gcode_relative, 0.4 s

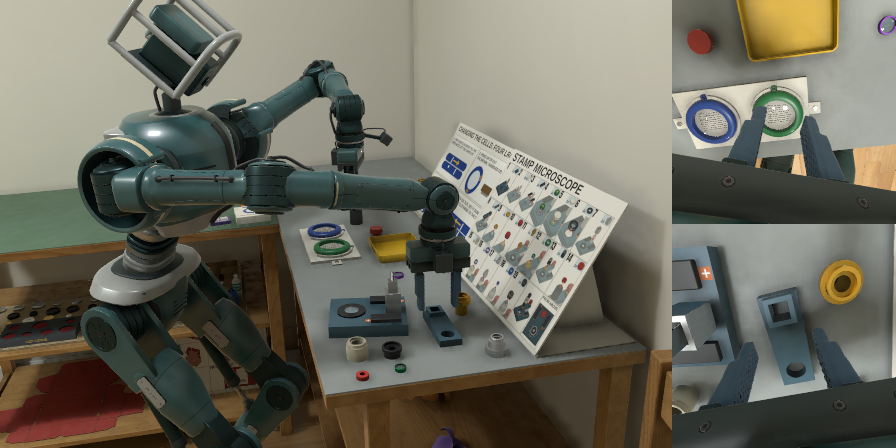R 611 -74 54, 0 -1 -100, 89 46 0, 55. L 339 243 153, 1 0 -100, 16 -99 0, 35. Base. Camera 841 -1179 616, -34 88 -33, 94 34 -5

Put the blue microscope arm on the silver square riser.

T1 G91 G1 X0.6 Y1.2 Z-6.3
